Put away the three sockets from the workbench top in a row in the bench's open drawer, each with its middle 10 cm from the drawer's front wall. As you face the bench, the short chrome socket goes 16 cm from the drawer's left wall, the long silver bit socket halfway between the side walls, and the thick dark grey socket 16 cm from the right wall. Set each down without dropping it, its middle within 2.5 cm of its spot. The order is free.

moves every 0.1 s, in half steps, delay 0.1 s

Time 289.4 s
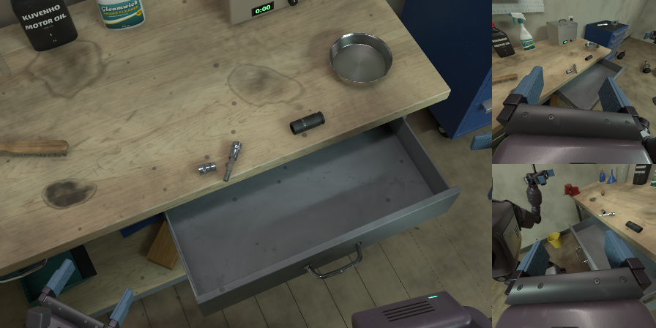C562 R596732373401507490491508599094e680791329 L435719321541507591590512459094e422790236

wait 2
L501500504
L502502509500504500500
L503504513498506500500
L506504520498508500500
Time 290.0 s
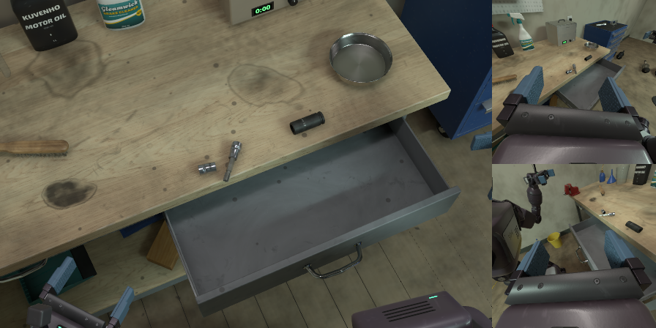C562 R596732373401507490491508599094e680791329 L435719322542507590590512457094e421790236

L508504527498508500500
L509506531498510500500e495500530
L512508536498512500500
L515510542498516500500
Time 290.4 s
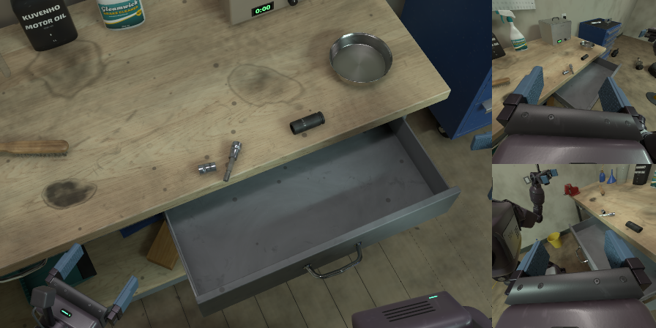C562 R596732372401507490491508599094e680791329 L437720328548508587587511451094e420789241

L518512547496518499500
L521512550496518499500
L525512553496518501500
L530514558495520503500
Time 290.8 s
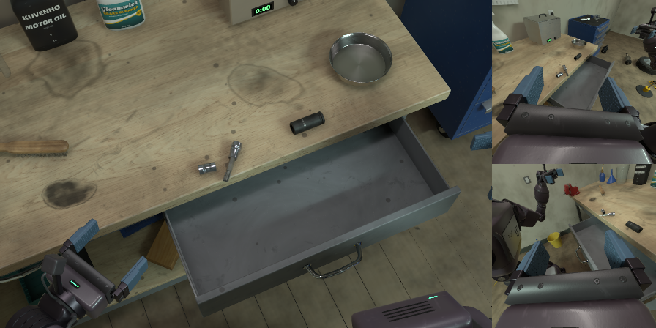C562 R596732373401507490491508599094e680791329 L441723338559510580580509440094e418788249

L533518561493522503500
L536520564493522503500
L540520565493522504500e491478555
L544522566493522504500e490472553
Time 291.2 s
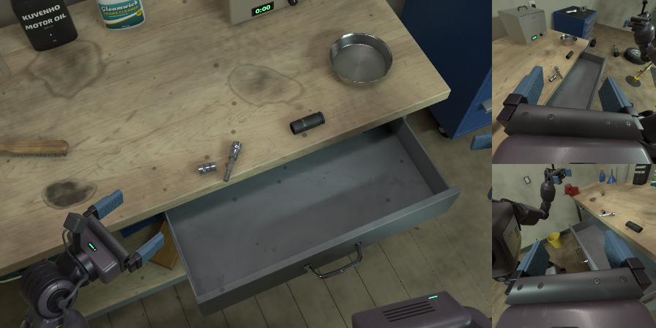C562 R596732373401507490491508599094e680791329 L449726351571515569569508428094e417785261

L547526564492522506500e490470553
L547530564492522508500e493470556
L549530563492522508500e495466556
L550532561491520510500e495464556
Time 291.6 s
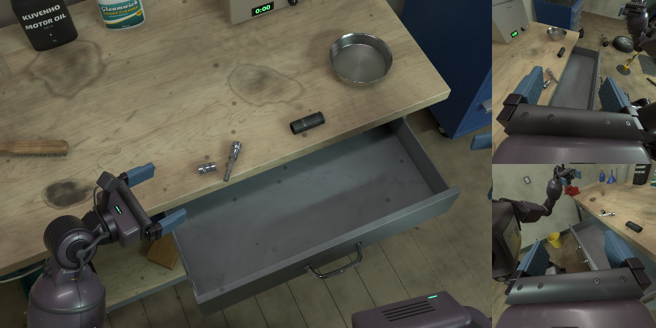C562 R596732373401507490491508599094e680791329 L459732365580522555555506417094e415779272

L548536558491518510500e496462554
L545540556489518512500e496460552
L541540553491518514500e498456551
L538540548491516514500e499452547
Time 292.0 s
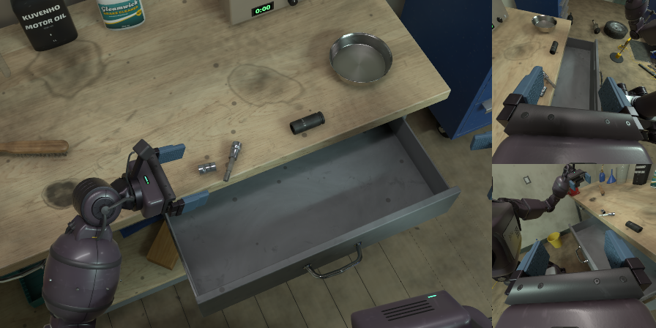C562 R596732373401507490491508599094e680791329 L469740377585532542542504410094e414771284

L533544545491514514500e500452543
L527546543490512516500e501452541
L520546539492512517500e503452540
L514542536492510517500e504452536
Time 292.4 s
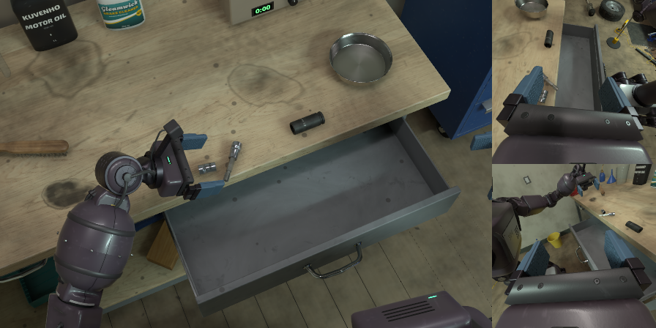C562 R596732373401507490491508599094e680791329 L476749387585544530532502405094e414762294

L507542530492508517500e503452531
L500542529492506517500e503452530
L494540527494506517500e504454526
L488534524494504517500e505454524
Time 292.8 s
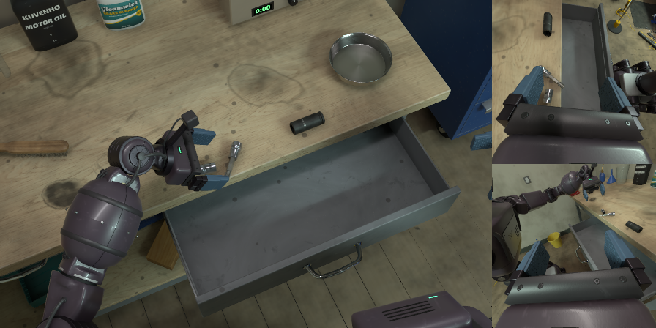C562 R596732373401507490491508599094e680791329 L477758393580555522526500403094e415752301

L483530521494504517500e503456521
L479528520494502515500e504458517
L475526519496502516500e505462515
L474520515496500516500e504464511
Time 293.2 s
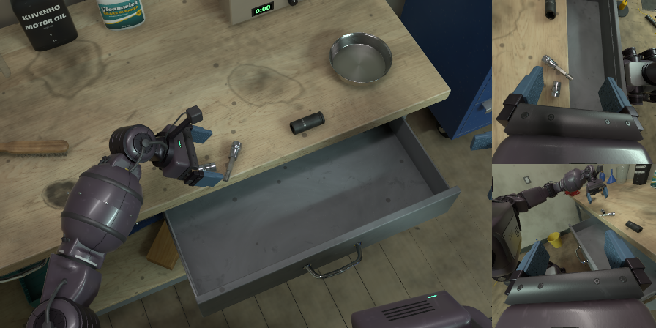C562 R596732373401507490491508599094e680791329 L473765398574565517524499403094e416743306

L475518511497500514500e504466509
L475516511497500512500e504470507
L473512510498500510500e503472507
L476510507498500510500e503478507
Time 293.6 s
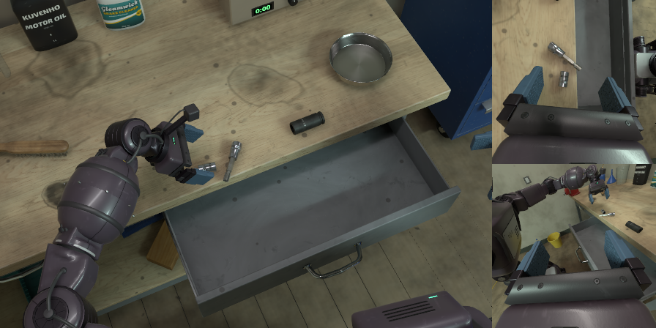C562 R596732372401507490491508599094e680791329 L468768400567572516523499403094e417736308

L480510508498500508500e503482505
L485504505501500506500e501484502
L487502503501498506500e502488500
L489502502e502492500
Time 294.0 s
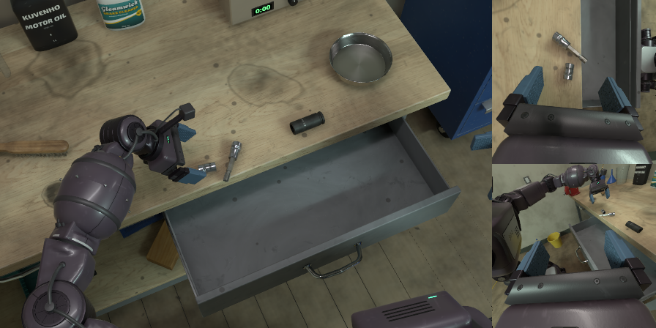C562 R596732372401507490491507599094e680791329 L463770401563576515523500403094e418732309

L496502501e500496500
hold
hold
hold
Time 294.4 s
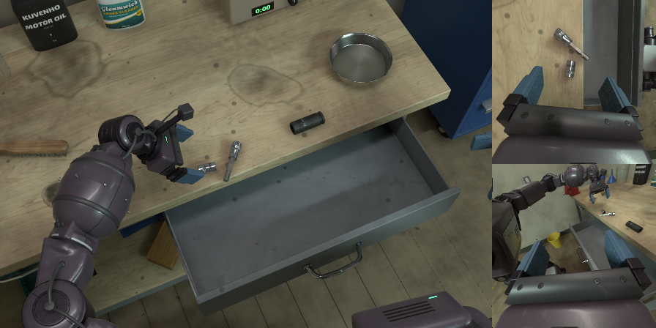C562 R596732373401507490491508599094e680791329 L463770402562577516524500403094e418731309

hold
hold
hold
L500502500
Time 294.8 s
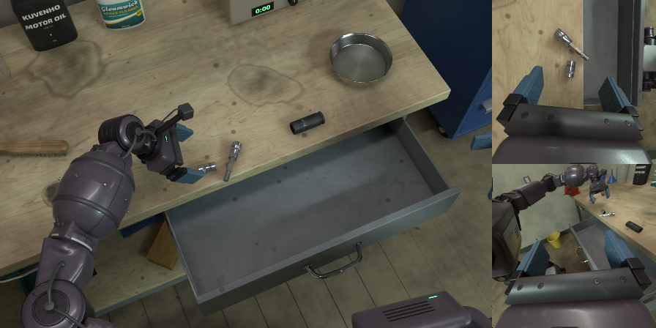C562 R596732373401507490491508599094e680791329 L463770402562577516524500403094e418730309

hold
hold
L509518504500502498460
L521536509501502494460
L528552511500504490460
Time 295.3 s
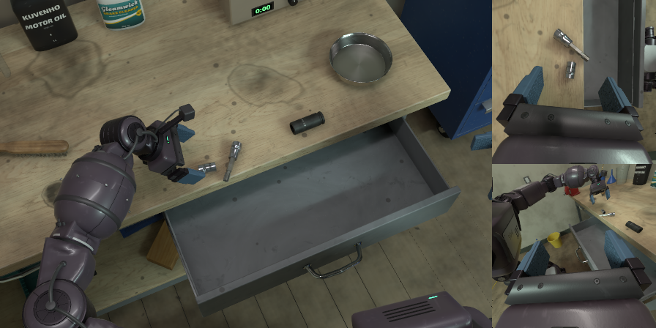C562 R596732372401507490491507599094e680791329 L464772402563576515523500403093e418731309

L528554513500504490465
L526548510502502492500
L523538507503500495476
L515528506
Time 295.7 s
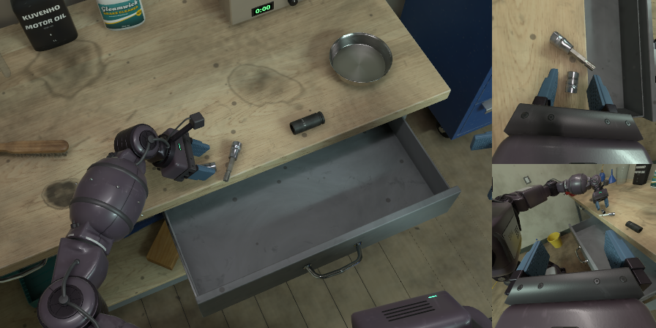C562 R596732373401507490491508599094e680791329 L470783404568572515521500402044e420739313

L511520505500500498500
hold
L502504500
hold
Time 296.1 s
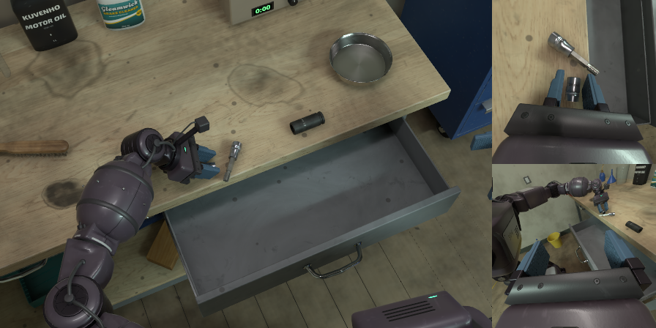C562 R596732373401507490491508599094e680791329 L472787405569571515521500402033e422742314

L500500500500500500467
hold
hold
hold
L500500500
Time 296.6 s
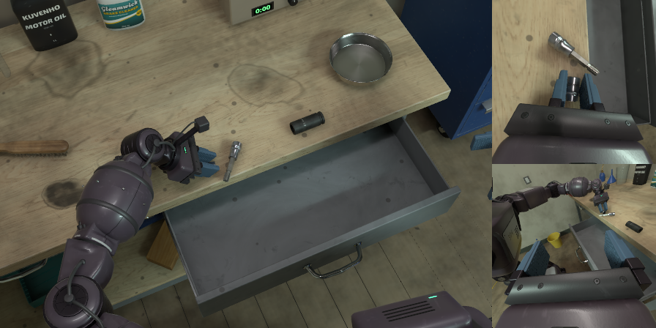C562 R596732373401507490491508599094e680791329 L472787405569571515521500402023e422742314

hold
L500492500
L500478500
L500460498
L503446495
